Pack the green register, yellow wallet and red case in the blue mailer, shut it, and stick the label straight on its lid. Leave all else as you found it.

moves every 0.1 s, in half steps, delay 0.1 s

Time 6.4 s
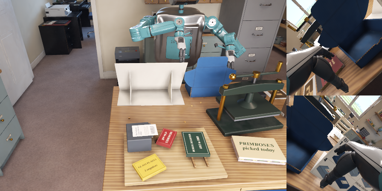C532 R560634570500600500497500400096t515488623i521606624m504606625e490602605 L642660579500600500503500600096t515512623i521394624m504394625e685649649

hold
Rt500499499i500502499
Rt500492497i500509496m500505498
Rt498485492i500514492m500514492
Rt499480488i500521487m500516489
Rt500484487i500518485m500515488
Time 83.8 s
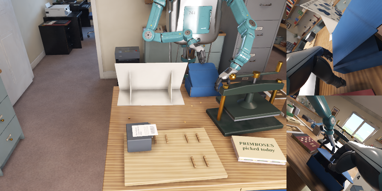C532 R601651595524592469528463412008t515535624i521559625m504558625e511617644 L627674548503600501591497542080t515500624i521406625m504406626e675596613

R496570519466490497500 L499500503
R497568514466492497500e506506530 L499500503
R497564509466494500500
R498560508467494501500 Li500500501
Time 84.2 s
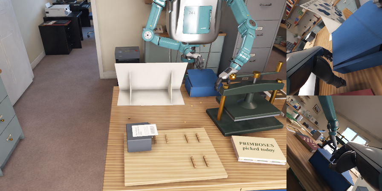C532 R601665598528581449532441426008t515535624i521559625m504558625e510618653 L627674548503600501591497542080t515500624i521406625m504406626e676596614

R501548504470494506500m501500500
R502536499472496509500
R502530496475500513500
R503530493476504514500m500499500 Li501501500
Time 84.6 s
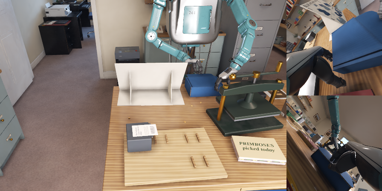C532 R601673598527569433538428441008t515535624i521559625m505559625e516620654 L627674548503600501591497542080t515500624i520405626m504406626e676596614

R503530491479508515500
R503526486483508514500
R502516489490506510500 Li501502500
R500504490493504505500
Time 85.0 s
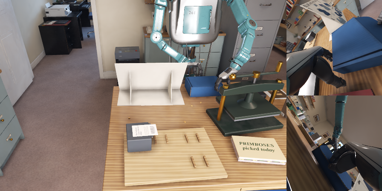C532 R601678596517560422543424451008t515535624i521558625m505559625e525622654 L627674548503600501591497542080t515500624i521405626m504406626e676596614

hold
Rm499499501
Rm499500501
hold
R497502492
R496504488494500502500m500501501
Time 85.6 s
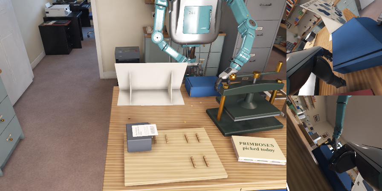C532 R601678596516559421543424452007t515535624i521558625m504557625e527623654 L627674548503600501591497542080t515500624i521406625m504406626e676596614

R496506483488498504500m500502501
R497506482483498504500
R498504480482496505500
R498502477480496506500m500503501 Li502501500
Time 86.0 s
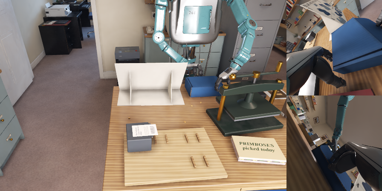C532 R601679595517553417546421459007t516535624i521558625m504556625e530623653 L627674548503600501591497542080t515500624i521406625m504406626e676596614

R498500477480496506500m500503501
R499498481483498507500t499503499
R499494481483498507500t498504499m501500500 Li503501500
R500494483484496509500t498505499m500499500
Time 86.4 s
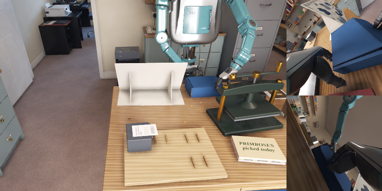C532 R601679592518542411551419472011t517532625i521558625m504560626e535623650 L627674548503600501590497543080t515500624i520406625m504406626e676596614

R499494484486496507500t497506499
R498494487 Li504501500
Rt497507498m500499499
Rt497507498
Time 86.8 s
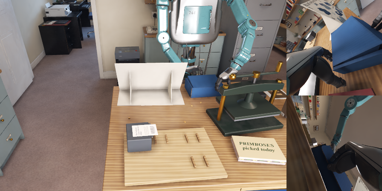C532 R601679590519535408555419481011t516533625i521558625m504559626e537622649 L627674548503600501590497543080t515500624i520406625m504406626e676596614

Rt497507498
Rt497507498 Li503500501
hold
Rt498507498
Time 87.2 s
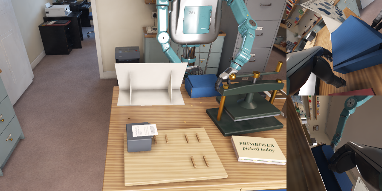C532 R601679590519535408555419481009t515534625i521559626m504558625e537622649 L627674548503600501590497543080t515500624i521406625m504406626e676596614

R498492490497500499500
R494486487493496497500i501499500
R491476484495494493500i501498500
R494462485500500490500
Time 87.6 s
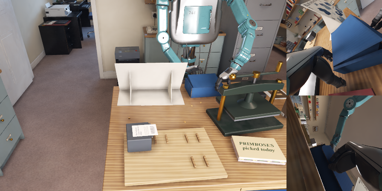C532 R601677590521533408555418483008t515536624i521560626m504558625e536622648 L627674548503600501590497543080t515500624i521406626m504406626e676596614

R497452482505506487500 Li502501500
R501448480512512486500m500500501
R503450476519516489500t499503499i499498499
R505452475523520491500
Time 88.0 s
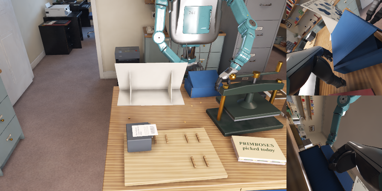C532 R600669587522535409548415479005t514538624i522558626m504559625e527621647 L627674548503600501590497543080t515500624i522406626m504406626e676596614

R505460475526522492500t500499500i499502500m500502501
R504470478526522492500t501498500m500503501
R504484481526524492500t501495500i500506500m500506501 Li501500500
R503502483521526492500t501494501i500506501m500507501
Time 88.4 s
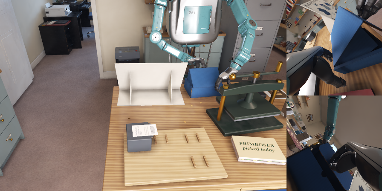C532 R601662584512550414538418457005t514538624i521558625m504558625e524622650 L627674548503600501590497543080t515500624i522406626m504406626e676596614

R503514486517524493500t501494501i500507501m500508501
R500520490512520496500t501494501i500508501m500508501
R501518494509512499500i501507500m500506500
Ri501506500
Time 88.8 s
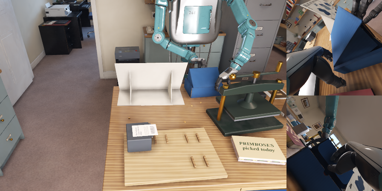C532 R602664582502560420527423442019t515531624i521564625m504566626e530623653 L627674548503600501590497543080t515500624i521406625m504406626e676596614

R498502494503502501500m500502500
hold
Ri500502501m500500501
Rt500498500i500504501m500502501 L499498503i501500500
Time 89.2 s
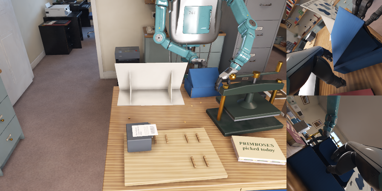C532 R602666582500562421526424440025t515528625i522568625m504569625e532623654 L627674548503600501590497543080t515500624i521406625m504406626e676596614

R498502497503502501500 L499486503500496500500
R496506498t500497500m500502500 L502472503500492500500i501500500
R497506499506504501500 L502468506500494500500
R499506498506504501500i499502500m500499500 L501474509
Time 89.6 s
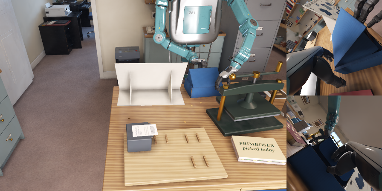C532 R601666582500562422526425439028t515526625i521570626m504570626e532623654 L627671548503600501589497545080t515500624i522406625m504406626e679595614

R499506498506504501500i499501500 L498482518
R499510498m500498500 L498486528e534492510
R500512500503504501500 L497488534
R500516500i500501500 L496490532
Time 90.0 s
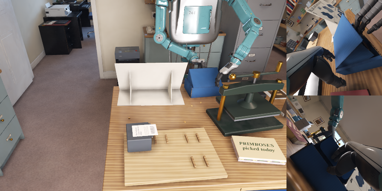C532 R601668583497565424525427437029t515525625i521570625m504569626e533623655 L627667552503600501588497547081t515500624i521404625m504406626e685593616

R500518500i501500500 L496494532
R500516500501504502500 L497496531i501503501
R499516498i500499500 L498502528502500499500
R499516498500504500500m500502500 L499506523i502504501
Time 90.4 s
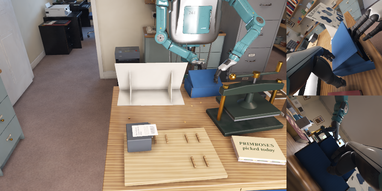C532 R601671584496565424524427436028t515525625i521570625m504566625e535624655 L626664558503600501588497547081t515500624i521403625m504406626e691593619

R499510496i500499500m500503500 L499506516i502505501
R499504496m499504501 Li503506501
Ri500499500m499505501
Rm499506502 Li503507501
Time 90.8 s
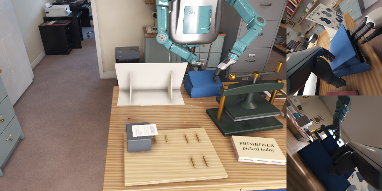C532 R601673584494565424523427436027t515525625i521569625m504565624e538624655 L626664560502600501588498548081t515500624i520403625m504406626e693593620

Rt500503500m500502502
R498500497t500505499i500497500m500501501 Li503507501
R498498501t501509498i500494499m500499500 Li503508501
R495494511t501512497i500492498m500499499 L500508507
R491486518t500498501i500497500m500502501 L501510509
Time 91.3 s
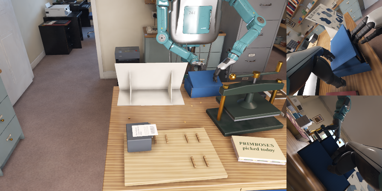C532 R601673584494565424522427436018t516532623i521567625m504563624e537624655 L626664560502600501588498548080t515500624i521405625m504406626e693593620

R482472520 L502512510i502507500
R470456516 L501514509i501505500
R449442507 L500516510i500504500
R432434496t500499500e411486506 L501518512
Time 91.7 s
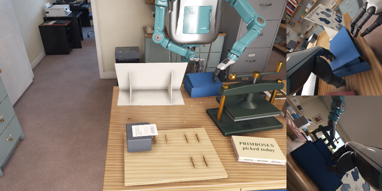C532 R596666588494566425523427435021t515529625i521565626m504566625e530624659 L626665562502600501588498547078t515500624i523409625m504406626e693593621

R422436489e410480500 L501518512i500502501
R424442485e417476499 L501518509i500501501
R449462489 L502520506
R479484495 L502520506i501500500
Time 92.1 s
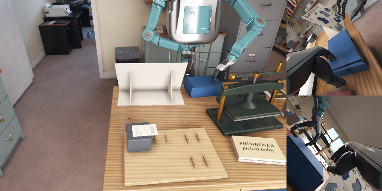C532 R581653586495566425523427435022t515528625i521565626m504566626e511620660 L626667563502600501588498547079t515500624i522409626m504406625e693594621

Li500498499
Li499497500
Li499497500
Lm501500501
hold
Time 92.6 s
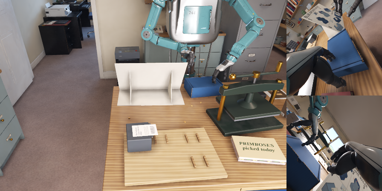C532 R580652586494565424522427435022t515528625i521565626m504566626e509619660 L626668563502600500588498547080t515500624i521406626m503406625e693595622

hold
R486490490503496501500 L502490503t500495500i500503500m501506501
R467476481507488500500 L505464504t500490500i500509500m501511501
R444456468512480499500 L509426496502494499500t500488500i500510500m500512500
R428440460513472498500 L517402493500490500500t500489500i500510500m500512500
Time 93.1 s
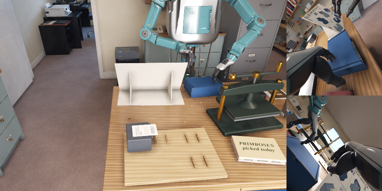C532 R577650584497567426525429435022t515528625i521565626m504566626e504617658 L626665564503600501588497547070t515496624i521410626m504411626e694594622

R420430456514468500500e380400457 L521394492501488502500t500490500i500511500m500512500
R419428457516468499500e385382458 L524392493499488503500t500490500i500511500m500511500
R418430455516468499500e400372468 L524392493499486503500t500491500i500506500m500505500
R419430454516468499500e417368479 L525392495500486500500t500498500i500506500m500503500e533450499
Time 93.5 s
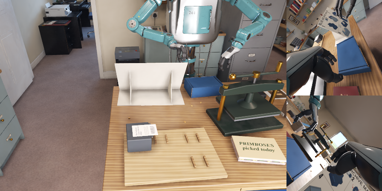C532 R561636576513575435539436434022t515528625i521565626m504566626e480597651 L630643563502600501584498554042t515483625i521424626m504427626e703585622

R419430454516468499500e437370490 L525392495500486500500t500497500e529448497
R419430454516470499500 L524392493499488503500t500498499i500504499m500502499
R419434454516470499500 L523400494499488503500t500498500i500501500m500501500
R422432454513470498500 L521408492501488502500
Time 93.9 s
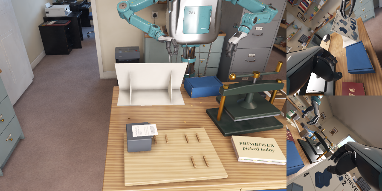C532 R544622566527581448553443438022t515528625i521565626m504566626e466570648 L636620561501600500578499562033t515478624i521430626m504430625e709575622

R426434457513470498500 L517430496500492500500i500499500m500499500
R430440459513472498500 L510456498500496500500
R445454470512478499500 L504478499
R466472482509486499500 L502492499500498500500
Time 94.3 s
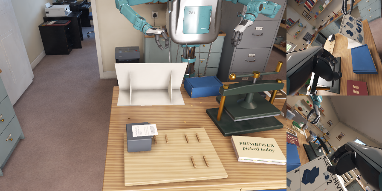C532 R529608558537585463565448445022t515528625i521565626m504566626e463557647 L639605561500600500574500567033t515477625i521430625m504430625e712569622

R484486491504492499500
R495494496
hold
hold
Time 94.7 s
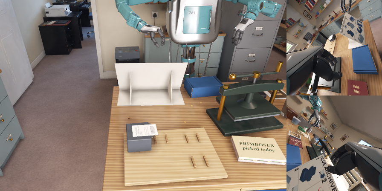C532 R524604556540586470569450448022t515528625i521565626m504566626e463557645 L639604560500600500574500568033t515477625i521430625m504429625e712569622

hold
B499498502
B498494505
B496489508
B494483511
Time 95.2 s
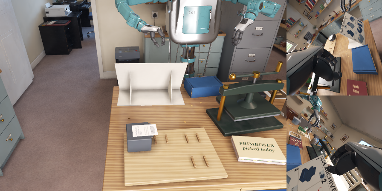C532 R524604555540586470569450448022t515528625i521565626m504566626e463557645 L639604561500600500573500568033t515477625i521430625m504429625e711569623

B492478515
B490474519
B489470522
B488466525
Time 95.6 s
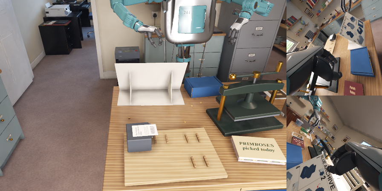C532 R520604555542586472572450452022t515528625i521565626m504566626e455557642 L634604567500600500569500572033t515477625i521430625m504429625e704569631

B486462528
B485457531
B484453534
B482450536
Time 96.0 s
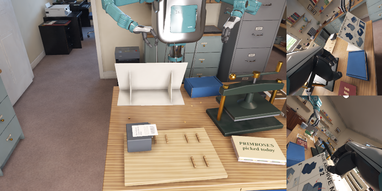C532 R513604554544586476576450458022t515528625i521565626m504566626e441557635 L626604576500600500563500578033t515477625i521430625m504429625e691569645

B481447539
B481444541
B480441543
B479438545
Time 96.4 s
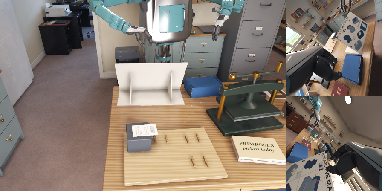C532 R504604551547586481580450468022t515528625i521565626m504566626e424557623 L613604587500600500553500585033t515477625i521430625m504429625e670569663

B478436546
B478434547
B477432549
B477431550
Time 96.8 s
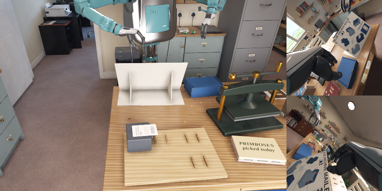C532 R493604547549586488584450480022t515528625i521565626m504566626e404557607 L597604598500600500540500592033t515477625i521430625m504429625e642569681

B477431550
B477430551
B476430551
B476430551
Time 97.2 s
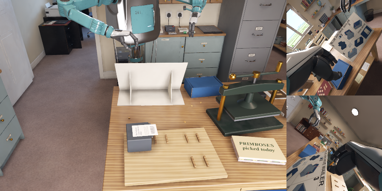C532 R483604540550586496586450493022t515528625i521565626m504566626e386557586 L577604607500600500526500597033t515477625i521430625m504429625e610569696

B477431550
B477431549
B477432548
B478434548
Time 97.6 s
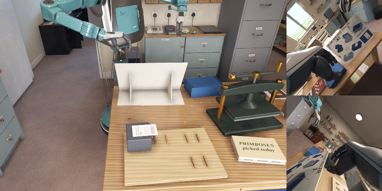C532 R474604533550586504586450506022t515528625i521565626m504566626e370557563 L557604612500600500511500599033t515477625i521430625m504429625e575569706

B479437547
B479439545
B480441542
B480444540
